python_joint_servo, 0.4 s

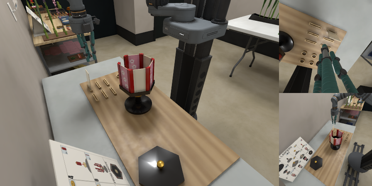R joints 44 -50 51 64 -21 77 -80, 642 -57 233, -1 1 -100, 90 -44 -1, 26. Torso joints 845. Base. Camera 809 723 594, -39 -67 -63, -85 53 -3
arm.servo_j([0.760, -0.865, 0.895, 1.109, -0.374, 1.348, -1.392])
arm.gripper.move(0.026)
torso.move(0.845)
base.move(0.000, 0.000, 0.000)

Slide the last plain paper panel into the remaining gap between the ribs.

arm.servo_j([0.686, -0.694, 1.074, 0.961, -0.360, 1.301, -1.864])
